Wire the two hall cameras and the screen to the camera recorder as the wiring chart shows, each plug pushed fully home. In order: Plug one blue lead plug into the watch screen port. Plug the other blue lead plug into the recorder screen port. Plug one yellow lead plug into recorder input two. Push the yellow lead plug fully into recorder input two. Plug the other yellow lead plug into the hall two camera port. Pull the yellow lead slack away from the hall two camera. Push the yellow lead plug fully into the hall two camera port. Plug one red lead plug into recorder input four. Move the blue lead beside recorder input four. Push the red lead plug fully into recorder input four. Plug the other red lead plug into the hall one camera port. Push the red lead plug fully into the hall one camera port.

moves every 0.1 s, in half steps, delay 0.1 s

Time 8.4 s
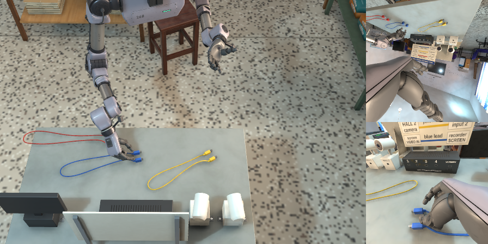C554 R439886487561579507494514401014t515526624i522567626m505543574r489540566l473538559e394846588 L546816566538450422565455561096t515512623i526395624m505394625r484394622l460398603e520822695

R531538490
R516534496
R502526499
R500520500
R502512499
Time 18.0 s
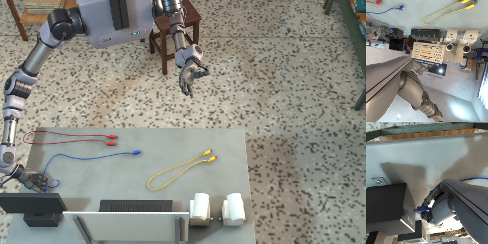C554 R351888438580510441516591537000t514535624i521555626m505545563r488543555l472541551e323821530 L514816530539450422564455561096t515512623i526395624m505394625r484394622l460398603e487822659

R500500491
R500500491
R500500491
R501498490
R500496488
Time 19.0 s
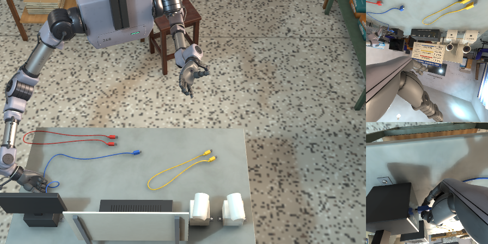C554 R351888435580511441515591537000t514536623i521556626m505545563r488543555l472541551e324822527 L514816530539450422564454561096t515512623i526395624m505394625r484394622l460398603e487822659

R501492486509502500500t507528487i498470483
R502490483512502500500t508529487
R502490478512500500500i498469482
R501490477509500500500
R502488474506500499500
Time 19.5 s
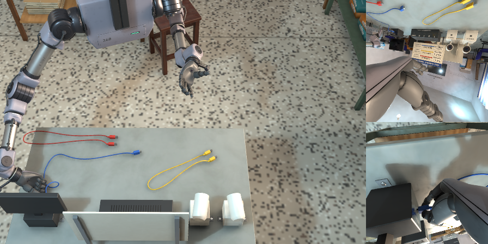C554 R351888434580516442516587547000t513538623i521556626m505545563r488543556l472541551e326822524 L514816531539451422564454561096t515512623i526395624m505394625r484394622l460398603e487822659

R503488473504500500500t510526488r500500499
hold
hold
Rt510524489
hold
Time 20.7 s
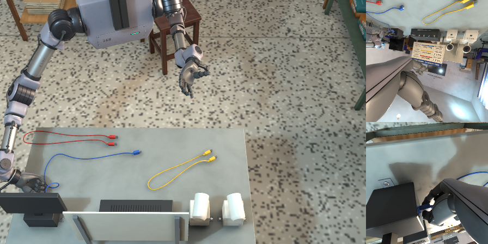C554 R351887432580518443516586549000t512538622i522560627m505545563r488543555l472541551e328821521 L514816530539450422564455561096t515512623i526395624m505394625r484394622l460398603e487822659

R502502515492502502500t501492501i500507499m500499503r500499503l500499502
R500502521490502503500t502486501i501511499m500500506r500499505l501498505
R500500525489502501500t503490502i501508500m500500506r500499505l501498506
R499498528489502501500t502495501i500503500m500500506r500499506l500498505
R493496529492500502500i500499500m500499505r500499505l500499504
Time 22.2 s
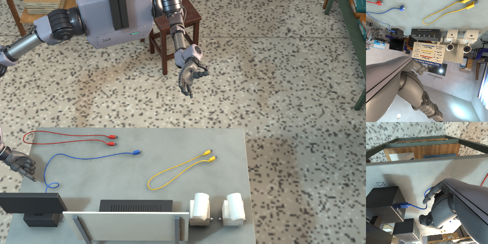C554 R338876452581514442510593536015t515525624i522568625m505543574r489540566l473538559e302797539 L514816530539450422565455561096t515512623i526395624m505394625r484394622l460398603e487822659

R560510533460454527500
R556510531460454527500
R557510532458452528500
R555510533457452526500
R554508536456454524500
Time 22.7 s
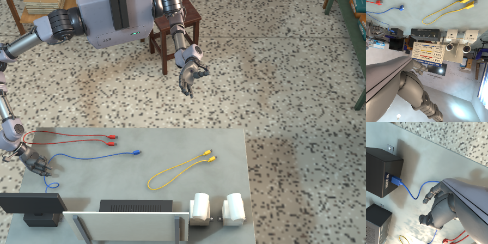C554 R355878462595522477476597494015t515525624i522568625m505543574r489540566l473538559e300797543 L514816530539450422564455561096t515512623i526395624m505394625r484394622l460398603e487822659

R554506536455456523500
R555506541455456523500
R554506543455456523500
R552506544454456524500
R550506548455458525500
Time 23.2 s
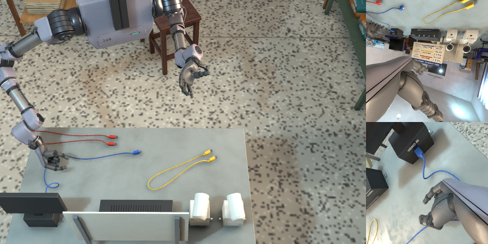C554 R369880474592539504469577445015t515525624i522568625m505543574r489540566l473538559e302804553 L514816530539450422564455561096t515512623i526395624m505394625r484394622l460398603e487822659

R550506552455458525500
R549506555453460526500
R547506556453462526500
R543504556457466526500
R537502550463472525500
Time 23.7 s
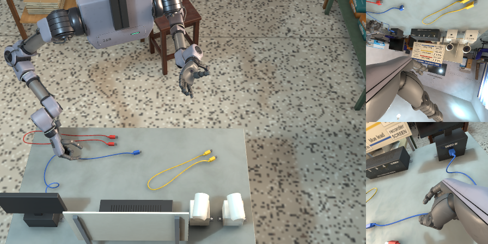C554 R381883488575564513482539410015t515525624i522568625m505543574r489540566l473538559e313817573 L514816530539450422564455561096t515512623i526395624m505394625r484394622l460398603e487822659

R530502541470478521500
R523500533477482515500
R515500523483488511500
R511500515490492508500
R506500506495496503500
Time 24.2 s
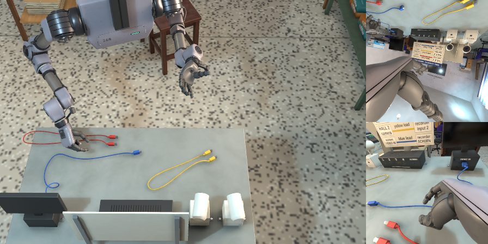C554 R387883497562578508494516401015t515525624i522568625m505543574r489540566l473538559e327825591 L514816530539450422564455561096t515512623i526395624m505394625r484394622l460398603e487822659

R501500502
R498500501500500500500
hold
B500501500
B502508500
B507519500
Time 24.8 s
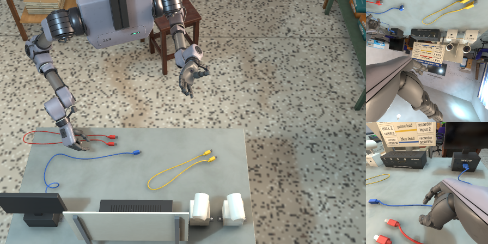C554 R388883498561579508495514401015t515525624i522568625m505543574r489540566l473538559e329825593 L514816530539450422564455561096t515512623i526395624m505394625r484394622l460398603e487822659

B512533499
B517544499
B519553499
B521557500
B521557499
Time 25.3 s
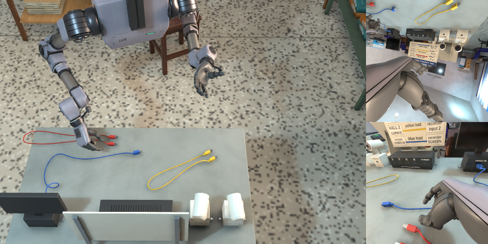C554 R407883498561579508495514401015t515525624i522568625m505543574r489540566l473538559e348825593 L533816530539450422565455561096t515512623i526395624m505394625r484394622l460398603e506822659

B520553499
B517547499
B514538500
R500500500 B509525500
B504511500
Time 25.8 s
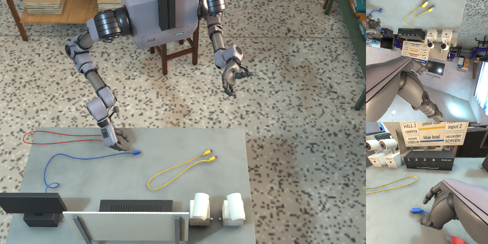C554 R436883498561579508494514401015t515525624i522568625m505543574r489540566l473538559e376825593 L562816529538450422565454561096t515512623i526395624m505394625r484394622l460398603e535822659

hold
hold
hold
hold
hold
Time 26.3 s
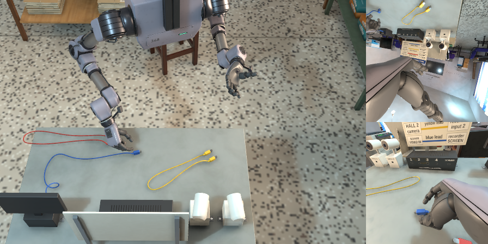C554 R438883498561579508494514401015t515525624i522568625m505543574r489540566l473538559e379825593 L564816529539450422565455561096t515512623i526395624m505394625r484394622l460398603e538822659

hold
R506514494t500501500i500499500
R511528491t501503499i500497499
R515534489t501508498i500493498m500500498r500500498l500500498
R513532490500502500500t500501500i500499500m500501500r500499500l500500501
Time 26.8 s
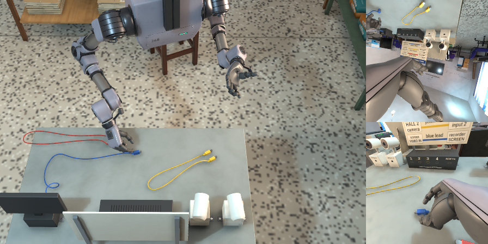C554 R438885497561579508494514401015t515526624i522567625m505543574r489540566l473538559e383828592 L564816529539450422565455561096t515512623i526395624m505394625r484394622l460398603e538822659

R510532492t500503500i500497500m500500499r500500499l500500499
R507532496t499496501i500504501m500500501r500500501l500500501
R503526498
R502518499i500503501
R500512500
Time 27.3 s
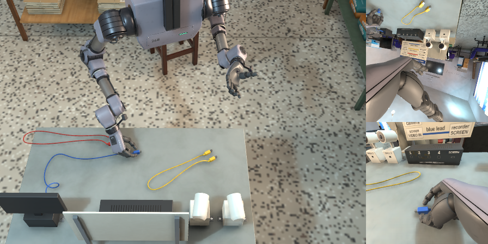C554 R441894495561579507494514401012t515528624i522566625m505543574r489540566l473538559e391833592 L565816529539450422565455561096t515512623i526395624m505394625r484394622l460398603e538822659

hold
R500504500
hold
R500500500
hold
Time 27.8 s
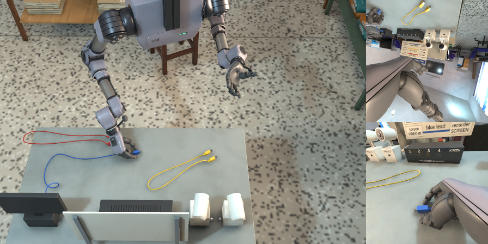C554 R441896495561579507493514401013t515527624i522567626m505543574r489540566l473538559e392833592 L565816529539450422565455561096t515512623i526395624m505394625r484394622l460398603e538822659

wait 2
Rt500503501i499496500
R501500502t500505501i499494500
Rt500505500i499494500
Rt500506500i499494500
Rt500506500i499494500
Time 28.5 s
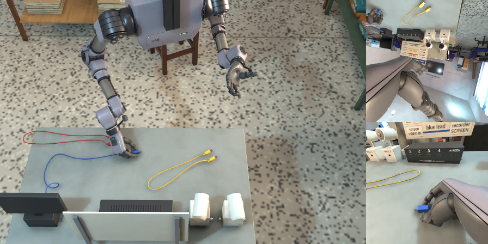C554 R441896495561579507493514401006t515531625i522561626m505543574r489540566l473538559e392833592 L565816529539450422565455561096t515512623i526395624m505394625r484394622l460398603e538822659

Rt500505500i499494500
Ri499495500
Rt501507498i499492497m500500499r500500499
R502498499t502514495i499486494m500500497r500500497l500500498
R502492499t503519492i499482491
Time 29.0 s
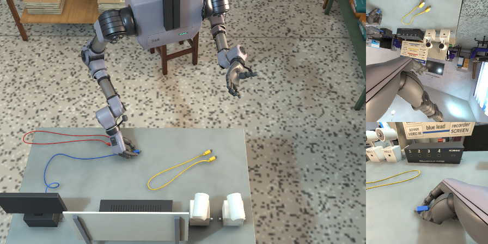C554 R441896495561579507493514401001t514534625i521557627m505543574r489540566l473538559e392833592 L565816529539450422565455561096t515512623i526395624m505394625r484394622l460398603e538822659

R500484500t503518493i499483492m500500497r500500497l500500497
R498476501t504519493i499482492m500500497r500500497
R500466500m500500497l500500498
R502462499t505518494m500500497r500500497l500500498
R500466500
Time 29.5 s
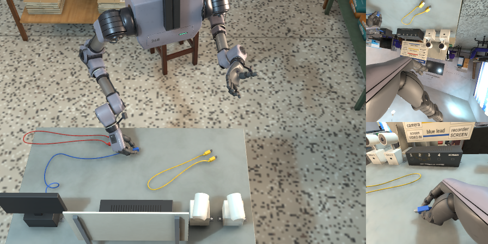C554 R442890495561579507493514401000t513536624i521556626m505543569r489540561l473538556e390832592 L565816529539450422565455561096t515512623i526395624m505394625r484394622l460398603e538822659

R500474500m500500497r500501497l500500498
R500484500
R500492500m500500497r500501498l500501498
R500496500
Rm500501498r500501499l500501498
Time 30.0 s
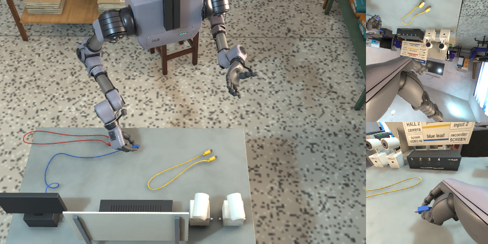C554 R442885495561579507493514401000t513536624i521556626m505543565r488541557l473538553e387830592 L565816529539450422565455561096t515512623i526395624m505394625r484394622l460398603e538822659

hold
hold
R498498488506506494500t506518494m500501499r500501499l500501499
R494498476515512489500
R491496464521518484500
R488496458526524481500
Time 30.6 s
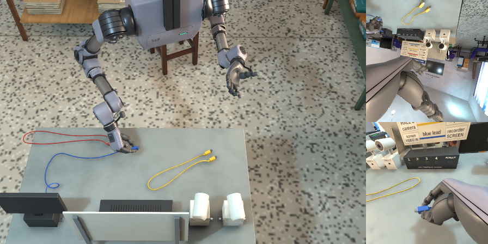C554 R441884492565575509489522403000t514536624i521556626m505545563r488543556l472540551e384830589 L565816529539450422565455561096t515512623i526395624m505394625r484394622l460398603e538822659

R487496452531528478500
R486494446537532475500
R484494443537532475500
R482492443537534475500
R482492448537534477500
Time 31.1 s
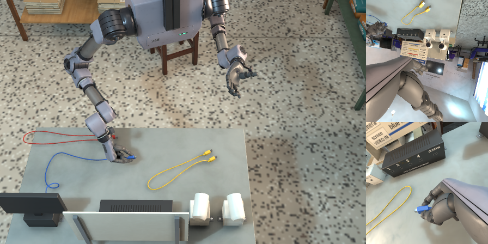C554 R438882479583556509473553420000t514536624i521556626m505545562r488543556l472540551e376829573 L565816529539450422565455561096t515512623i526395624m505394625r484394622l460398603e538822659

R483492450537534477500
R484492451536532478500
R483492452537532477500
R483492452537534477500
R482494455536534478500
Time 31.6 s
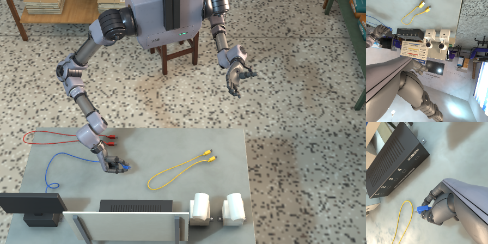C554 R435880466593537499468580449000t514536624i521556626m505545562r488543556l472540551e371826557 L565816529539450422565455561096t515512623i526395624m505394625r484394622l460398603e538822659

R484498459536536478500
R483500461536534478500
R483504461536534478500
R480508461536536478500
R482512464536534478500
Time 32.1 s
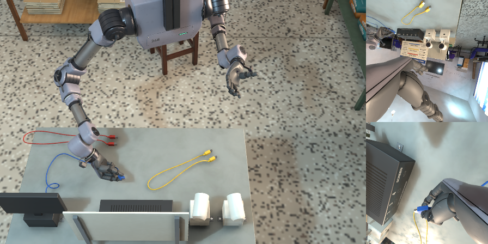C554 R430879453595519475479597493000t514536624i521556626m505545562r488543556l472540551e370825547 L565816529539450422565455561096t515512623i526395624m505394625r484394622l460398603e538822659

R483516466535534476500
R483518466535534476500
R482522467535536476500
R483524470530532481500
R486524478527526483500
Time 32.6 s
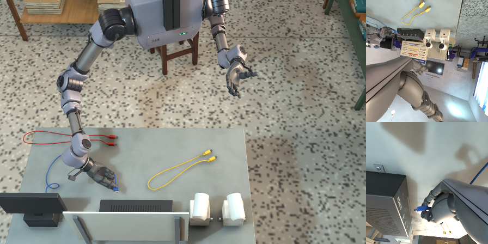C554 R424883443586511450504596527000t514536624i521556626m505545562r488543556l472540551e374827540 L565816529539450422565455561096t515512623i526395624m505394625r484394622l460398603e538822659

R490520483521520484500
R491516484517518489500
R494512490511512491500
R494508494508508493500t506519494i498481492l500501500
R496504497505504497500
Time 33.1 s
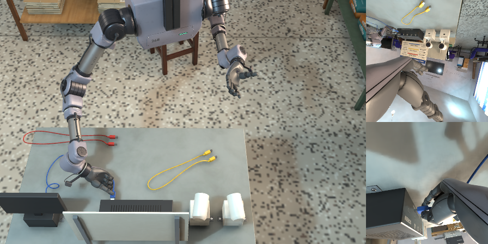C554 R422888439579510439520589540000t514536624i521556626m505545562r488543556l472540551e378828536 L565816529539450422565455561096t515512623i526395624m505394625r484394622l460398603e538822659

hold
hold
R500500496495500503500
R499500494490500503500
R500500491
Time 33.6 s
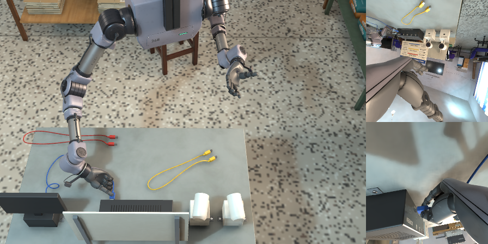C554 R421888438578510438521589540000t514536625i521556626m505545562r488543556l472541551e379828535 L565816529539450422565455561096t515512623i526395624m505394625r484394622l460398603e538822659

R500500491
R500500491
R500500491
R500500491
R500498488
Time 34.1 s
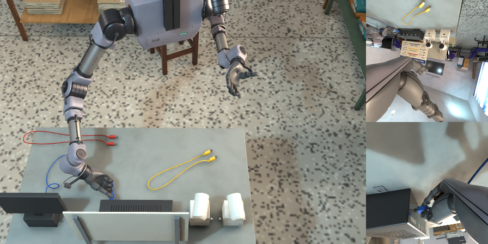C554 R421888436578509438520590538000t514536625i521556626m505545562r488543556l472541551e380829534 L565816529539450422565455561096t515512623i526395624m505394625r484394622l460398603e538822659

R499496489
R499496489
hold
hold
R502496492498500501500
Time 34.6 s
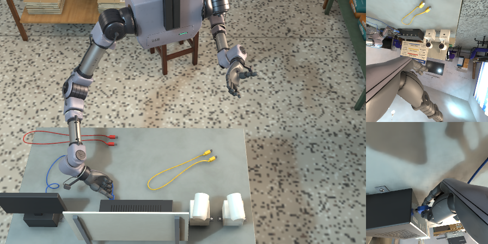C554 R421888435578509438520590538000t514537624i521556626m505545562r488543556l472541551e381829532 L565816530539450422565454561096t515512623i526395624m505394625r484394622l460398603e538822659

hold
hold
R501496493503500501500t507521492i498476489
R501494490507500501500t508529486i497469482
R501492486510500501500t509530486i498468482
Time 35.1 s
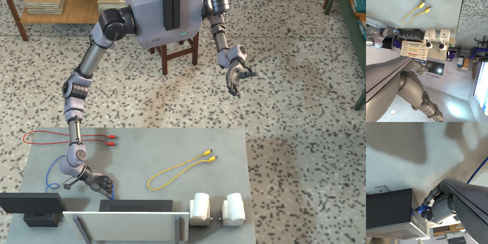C554 R421888435578510438519590539000t514537624i521556626m505545562r488543556l472541551e381829532 L565816530539450422565454561096t515512623i526395624m505394625r484394622l460398603e538822659

R502492483513502502500i498467481
R502490478510502501500
R501488477509500500500
R502488474507500501500
R503488473
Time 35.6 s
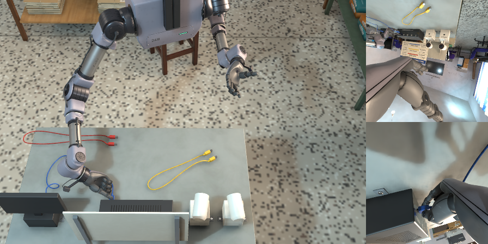C554 R421887434578517440519585549000t513539624i521557626m505545562r488543556l472541551e383828528 L565816530539451422565454561096t515512623i526395624m505394625r484394622l460398603e538822659

R504488475500502500500
Rt506529487i497467482
hold
hold
R502492483497500499500
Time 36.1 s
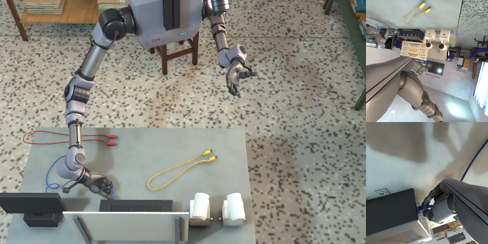C554 R421887432578519440518584551000t511542623i521559627m505545562r488543556l472541551e384828526 L565816530539451422565454561096t515512623i526395624m505394625r484394622l460398603e538822659

Rt506522490i497469485
R504492486t503509497i499487496
R502494492t501500500i500501500
R503498496t501499500
R503504501t501498500i500500499
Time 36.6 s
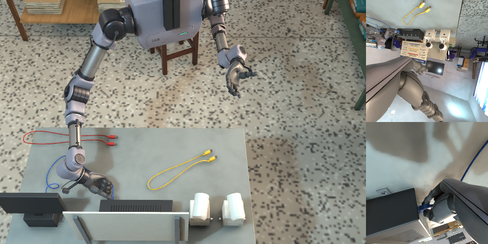C554 R421887432578519440519585550000t510542623i522562628m505545562r488543556l472541551e384828526 L565816530539450422565454561096t515512623i526395624m505394625r484394622l460398603e538822659

R503506505497500499500t501498500
R503504510496500500500t501497500i500501499
R502502512494498501500t501494500i500504499m500499502r500499502l500499502
R503500517490498503500t503489500i501506499m500499507r500499505l501498505
R499500523489498504500t504487501i501506500m500498507r500499505l501497505
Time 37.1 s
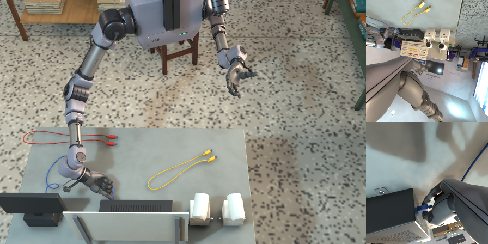C554 R421888434578516440518587547003t511536623i522563626m505545563r488542557l472540552e383829529 L565816529539450422565455561096t515512623i526395624m505394625r484394622l460398603e538822659

R499498530489498504500t503491501m500499507r500499506l500498505
R494498531490498503500m500500505r500499506l500499504
R490496526494498501500m500500504r500499505l500500503
R479496523r500499503
R466496521498500501500i500499499l500500501
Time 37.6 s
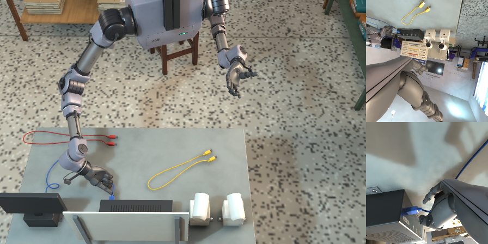C554 R420887441579514440515591540016t515525624i522568626m505543573r489541565l473537559e376827537 L565816529539450422565454561096t515512623i526395624m505394625r484394622l460398603e538822659

R455492523m500500501
R452482525
R454460528
R463440532499498498500
R486446533489488504500
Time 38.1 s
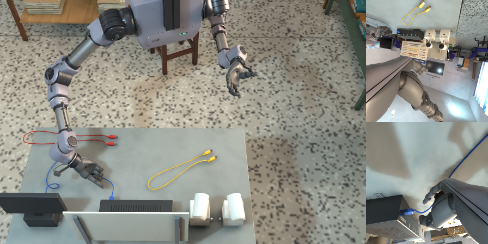C554 R409881447578514439514591539016t515525624i522567625m505543574r489540566l473537559e364817541 L565816529538450422565454561096t515512623i526395624m505394625r484394622l460398603e538822659

R513470532476474511500
R535492531466462517500
R544504530461456520500
R545508528457454522500
R547508527456454520500
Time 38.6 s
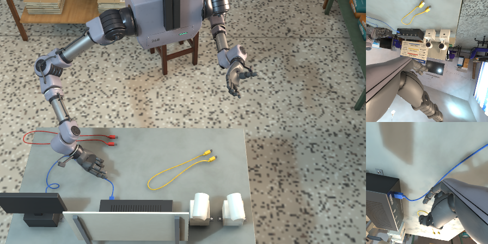C554 R415876457591512461493599515016t515525624i522567625m505543574r489540566l473537559e356806544 L565816529539450422565455561096t515512623i526395624m505394625r484394622l460398603e538822659

R547508527456456520500
R547508527456456520500
R546508529456456520500
R548506528454456521500
R546506529454456521500
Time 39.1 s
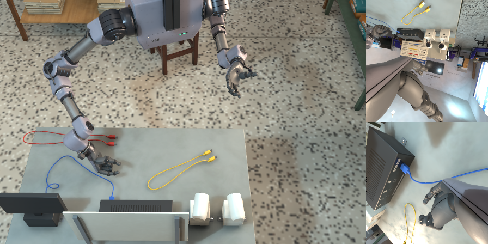C554 R428878465598521495478592468016t515525624i522567625m505543574r489540566l473537559e361816550 L565816529539450422565455561096t515512623i526395624m505394625r484394622l460398603e538822659

R546506529457456522500
R547506531457458522500
R550506532454456521500
R548506533454456521500
R546504534454458521500
